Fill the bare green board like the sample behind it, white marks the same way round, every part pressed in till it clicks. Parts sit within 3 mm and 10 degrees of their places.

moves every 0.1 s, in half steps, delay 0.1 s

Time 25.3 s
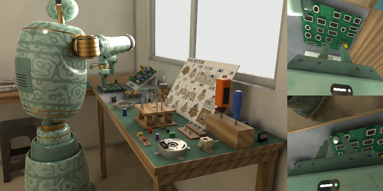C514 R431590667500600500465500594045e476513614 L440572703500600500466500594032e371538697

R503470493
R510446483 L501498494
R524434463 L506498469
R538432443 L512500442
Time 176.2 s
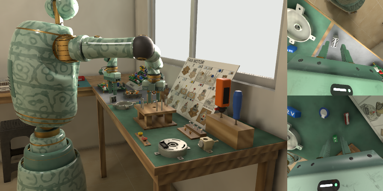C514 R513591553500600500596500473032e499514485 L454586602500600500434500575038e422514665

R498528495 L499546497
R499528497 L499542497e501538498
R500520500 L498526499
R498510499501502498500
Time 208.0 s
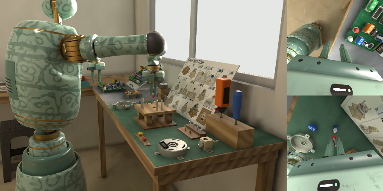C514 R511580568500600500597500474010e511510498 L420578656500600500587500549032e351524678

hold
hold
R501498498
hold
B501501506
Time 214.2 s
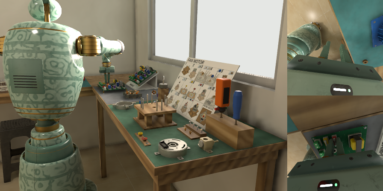C514 R429592718500600501594500534010e457521654 L321578684500600500533500594032e255524655

R500494500
hold
hold
hold
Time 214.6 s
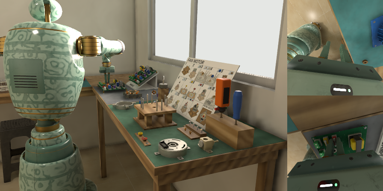C514 R429592718500600500594500534010e458521654 L322578684500600500533500594032e255524655

R498494499500500500510
R498494499500500500507
hold
R501500498
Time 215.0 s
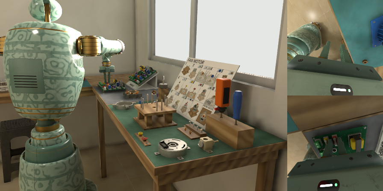C514 R428592718500600500594500534017e457520654 L321578684500600500533500594032e255524655

R502498496
R505484489500502500500
R510468478500504500500
R518464462500506500500
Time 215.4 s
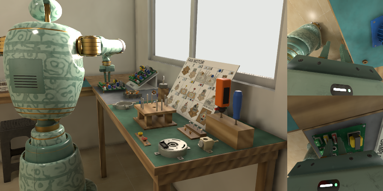C514 R430588716500600500594500533017e461518653 L321578684500600500533500594032e255524655

R526464448500508500500
R529468443500508500500
R529470443497510501500
R525476447497508501500
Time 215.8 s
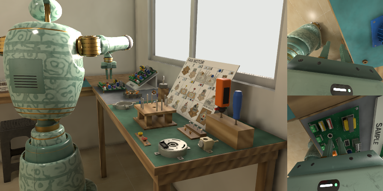C514 R435581705500600500596500527017e474512645 L322578684500600500533500594032e255524655

R520482458498506499500
R511490476
hold
hold
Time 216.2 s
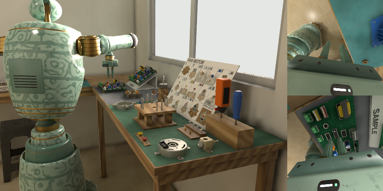C514 R438579699500600500597500524017e479511641 L321578684500600500533500594032e255524655

hold
B500500499
B500500491
R501500498 B500500476
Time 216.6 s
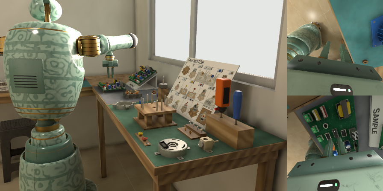C514 R439579698500600500597500523017e480511640 L323578685500600500534500594032e256524656

B500499459
B500499446
B500499438
B500500434
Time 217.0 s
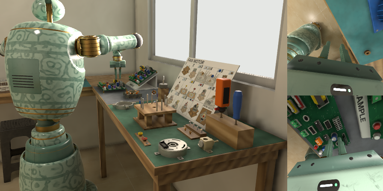C514 R459579685500600500600500508017e490511622 L342578690500600500548500588032e271524672

B500500436
B500499442
B500499453
B500499468
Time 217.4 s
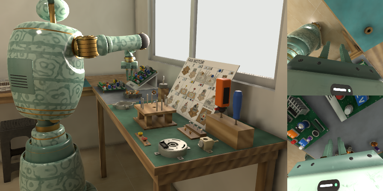C514 R479579667500600500600500490017e498511599 L364578692500600500563500578032e291524687

B500500485
hold
hold
hold
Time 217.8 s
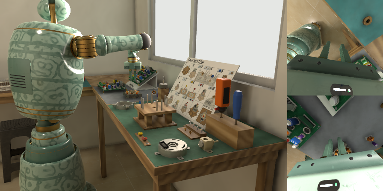C514 R481579664500600500599500488017e499511596 L367578692500600500565500576032e295524689

hold
hold
hold
R509500471500502500523
R520500443500504500500
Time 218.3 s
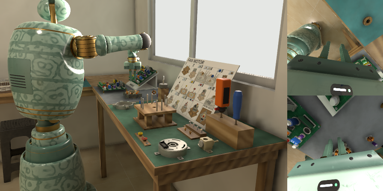C514 R481579664500600500599500488020e500511593 L367578692500600500565500576032e295524689

R530500421500504500500
R536502409500506500500
R536502404500506500500
R535502402500506500500
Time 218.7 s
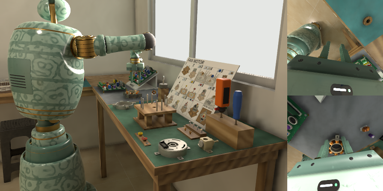C514 R488580646500600500599500484040e507511574 L367578692500600500565500576032e295524689

R537502402499506502500
R537502402499506502500
R537502402498506499500
R537502402498506499500
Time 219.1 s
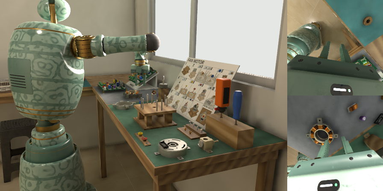C514 R495580627500600501598500480040e509512557 L367578692500600500565500576032e294524689

R537502402498508499500
R537502402500508500500
R538502401500506500500
R538502401498506499500
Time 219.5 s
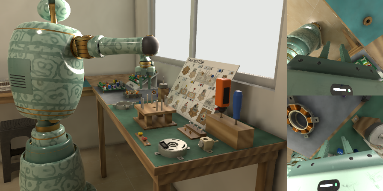C514 R504581603500600501597500474040e504516528 L367578692500600500565500576032e294524689

R539504403498506499500
R537508407497506501500
R531512415497506501500e453520436
R528516427498504499500
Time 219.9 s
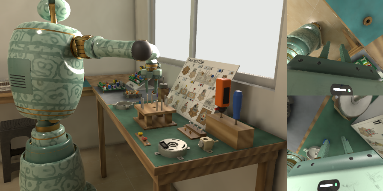C514 R512582582500600500595500470040e494520511 L367578692500600500565500576032e295524689

R521520450
R512522470500502500500
R504514486
hold
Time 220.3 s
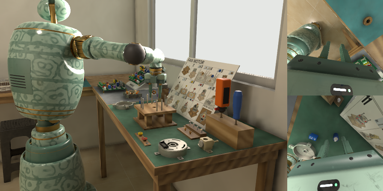C514 R516587573500600500595501468040e490522506 L367578692500600500565500576032e294524689

hold
hold
hold
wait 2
R500524500500498500500
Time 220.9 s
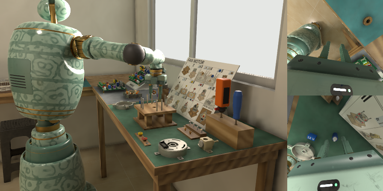C514 R516587573500600500595500468040e490521506 L367578692500600500565500576032e295524689

R500548500498496499500
R500544500
R500526500501498498500
R498510499
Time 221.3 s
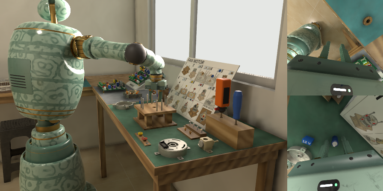C514 R516596573500600499595500470040e492521508 L367578692500600500565500576032e295524689

hold
hold
hold
R500500500500500500460
hold
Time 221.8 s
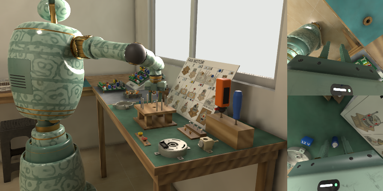C514 R516596573501600500595499470040e492521507 L367578692500600500565500576032e295524689

hold
hold
R498484499
R497456501e492504494
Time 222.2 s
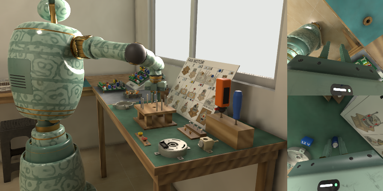C514 R516595573501600500595499470020e491521507 L367578692500600500565500576032e295524689

R490440517502502501500e502502501
R474442545499504502500e519494525
R460458572499508502500
R451478585500510500500
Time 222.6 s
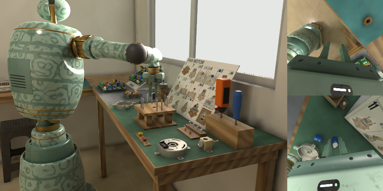C514 R511583582500600500594500467020e495520512 L367578692500600500565500576032e295524689

R447492590500510500500
R447494590502510501500
R447494590502510501500
R446494592502508501500
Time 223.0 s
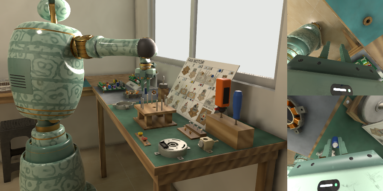C514 R500581602500600500591499460020e505515531 L367578692500600500565500576032e295524689

R446494592502510501500
R448494593502510501500e518478608
R448496593500510500500
R448494593500510500500
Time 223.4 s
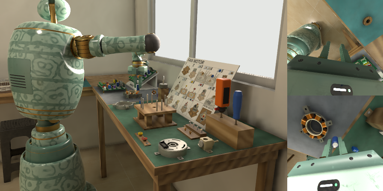C514 R488580622500600499588499453020e509511555 L367578692500600500565500576032e295524689

R446494592502510501500
R447494590502510501500
R449494591502510501500
R448494593502510501500
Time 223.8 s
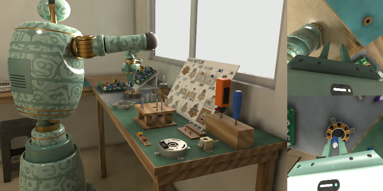C514 R477579642500600499584499446020e506510578 L367578692500600500565500576032e295524689

R448494593502510501500
R448494593503510499500
R448494593503510499500
R448494593502510501500
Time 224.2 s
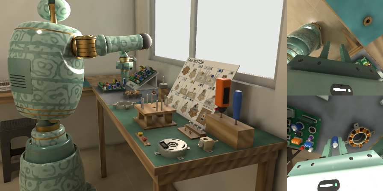C514 R465578662500600499580499440020e497511599 L367578692500600500565500576032e295524689

R455504583502508501500
R463522564503506499500
R476536542503504499500
R491538520
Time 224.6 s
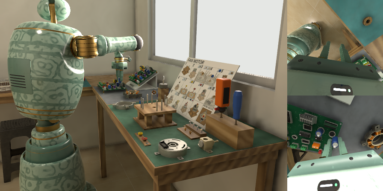C514 R456582677500600499577499436020e486515612 L367578692500600500565500576032e295524689

R499528506
R502512501
hold
hold
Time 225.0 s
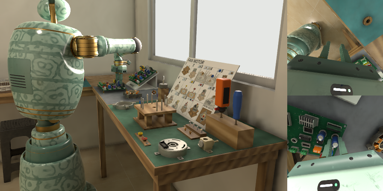C514 R456586678500600500577500436020e486517613 L367578692500600500565500576032e295524689

hold
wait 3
R502508501
R502518501500502500500
R498522499
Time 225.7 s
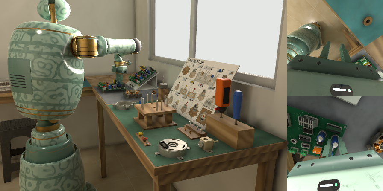C514 R457588678500600500577500436020e485518613 L367578692500600500565500576032e295524689

R495520496
R497518496
R497522496
R497524496
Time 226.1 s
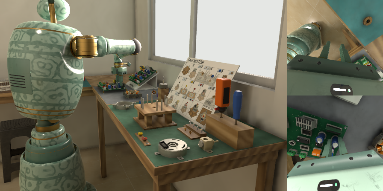C514 R457589678502600501576500435020e485519613 L367578692500600500565500576032e295524689

hold
hold
R499508497
R499494497
R499486497
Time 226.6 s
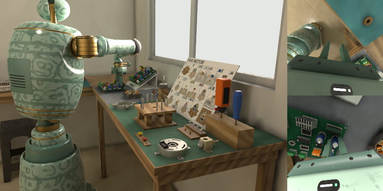C514 R457589678500600500577500436020e485519613 L367578692500600500565500576032e295524689

R498482499
hold
hold
hold
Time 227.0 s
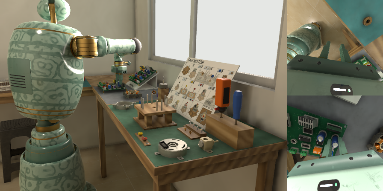C514 R456587678500600500576500436020e485518613 L367578692500600500565500576032e294524689

R499498497
hold
hold
hold
R502504501
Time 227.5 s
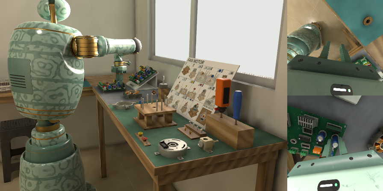C514 R456587678500600500576500436020e486518613 L367578692500600500565500576032e295524689

R502510501499498502500
R497516496
R494518495
R497516496
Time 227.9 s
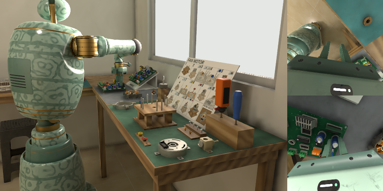C514 R456590678500600500577500436020e485520613 L367578692500600500565500576032e295524689

R499516497500500500500
hold
hold
hold
R499520497
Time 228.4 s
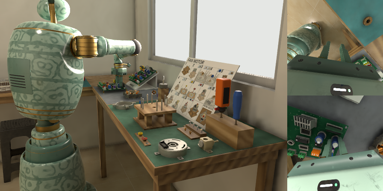C514 R456590678500600500577500436020e485520613 L367578692500600500565500576032e295524689

R499528497
hold
R499524497
R499510497
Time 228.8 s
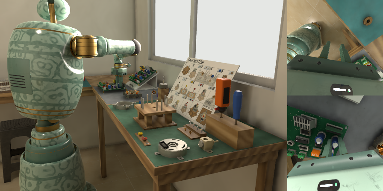C514 R456591678500600500577500436020e485520613 L367578692500600500565500576032e295524689

R501496498
R501494498
hold
R498492499
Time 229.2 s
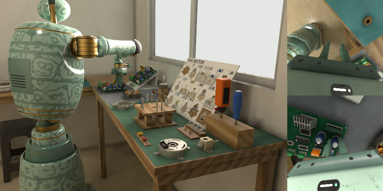C514 R456591678500600500577500436020e485520613 L367578692500600500565500576032e294524689

hold
R498492499500500500520
hold
hold
R501502498
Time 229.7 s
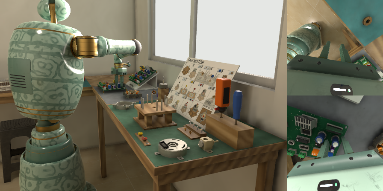C514 R456589678500600500577500436040e485519613 L367578692500600500565500576032e295524689

R501498498
R504474491
R508452479500502500500
R521458450500506500500
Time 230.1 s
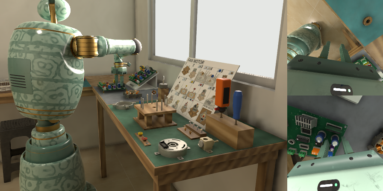C514 R457586676500600500577500436040e487516611 L367578692500600500565500576032e295524689

R534478423500508500500
R542492407499510502500
R541500402497510501500
R541504402498510499500
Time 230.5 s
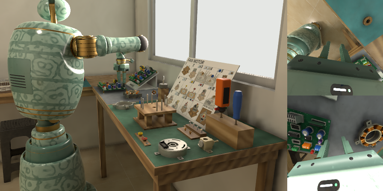C514 R464581660499600501573501431040e500514595 L367578692500600500565500576032e295524689

R541504404498510499500
R541504402497510501500
R541504402497508501500e529494401
R541504402498510499500
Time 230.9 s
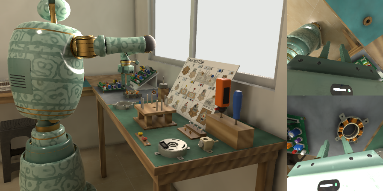C514 R473582639500600500567500426040e508513574 L367578692500600500565500576032e295524689

R541504404500510500500
R541504404500510500500
R541504402498510499500
R541504402497510501500
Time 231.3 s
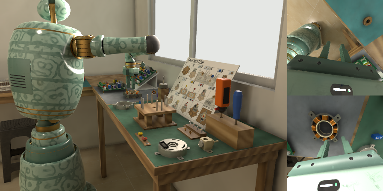C514 R482583618500600501562501421040e509514549 L367578692500600500565500576032e295524689

R541504404497510501500
R541504404498510499500
R542504405498508499500
R538508414498508499500
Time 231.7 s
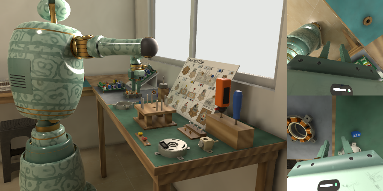C514 R491584597499600501556501417040e502517524 L367578692500600500565500576032e295524689

R530514430498508499500
R519524454
R509528476
R504518491
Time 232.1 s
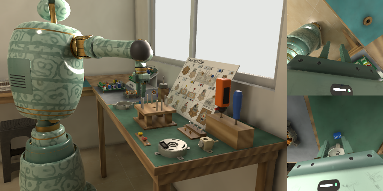C514 R496588584499600500552500415040e496518513 L367578692500600500565500576032e294524689

R501504498
hold
hold
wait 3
R501520498500500500506
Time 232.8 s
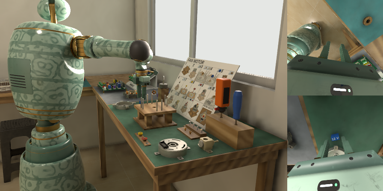C514 R497589584500600500552500415040e496518513 L367578692500600500565500576032e295524689

R503540499
R503536499
R500522500
R498510499
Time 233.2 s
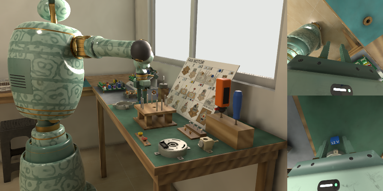C514 R497596584499600499552500415046e497519515 L367578692500600500565500576032e295524689

hold
hold
R501500498501500498460
R500500500501500498460
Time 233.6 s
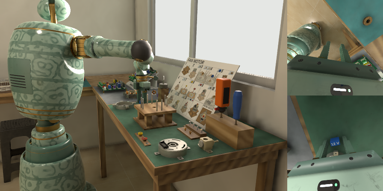C514 R497597584500600500552500415046e497519515 L367578692500600500565500576032e295524689

R498500499500500500460
R498498499500500500490
R499496502500502500490
R489480519500502500490
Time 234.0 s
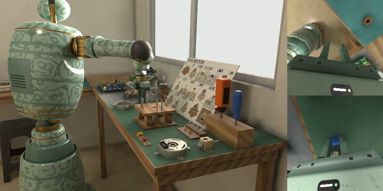C514 R497597584500600500552500414027e497519515 L367578692500600500565500576032e295524689

R477464540
R460462565500502500500
R449468584500504500500
R446476592500506500500e541484614
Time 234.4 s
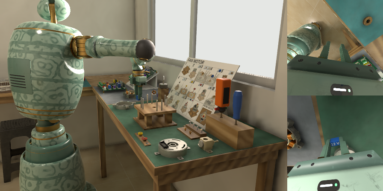C514 R489590597501600500550499414027e504518529 L367578692500600500565500576032e295524689

R443478593e533478617
R445478594502504501500e521480620
R443480593501506503500
R443482593
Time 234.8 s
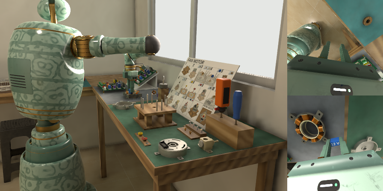C514 R477585618500600499547499412027e509514556 L367578692500600500565500576032e295524689

R444482595502504501500
R444480595502506501500
R443480593
R445480594502504501500
